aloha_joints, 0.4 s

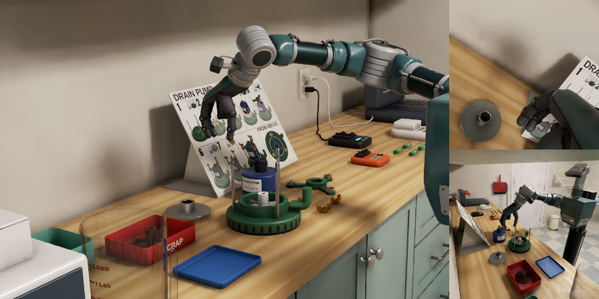R joints 103 20 -85 85 67 -88 69, 628 23 207, -1 0 -100, 100 -9 -1, 43, tips 15 18 125, 24 76 126, 6 76 125, -10 40 66, -21 39 59. Torso joints 652. Camera -275 1090 523, 62 -74 -25, -77 -63 -3
[1.791, 0.347, -1.486, 1.485, 1.164, -1.532, 1.211, 0.44, 0.015, 0.018, 0.125, 0.024, 0.076, 0.126, 0.006, 0.076, 0.125, -0.010, 0.040, 0.066, -0.021, 0.039, 0.059, 0.652]

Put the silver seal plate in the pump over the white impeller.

[1.710, 0.149, -1.546, 1.090, 1.084, -1.395, 1.145, 0.45, 0.015, 0.018, 0.125, 0.024, 0.076, 0.126, 0.006, 0.076, 0.125, -0.010, 0.040, 0.066, -0.022, 0.039, 0.060, 0.653]
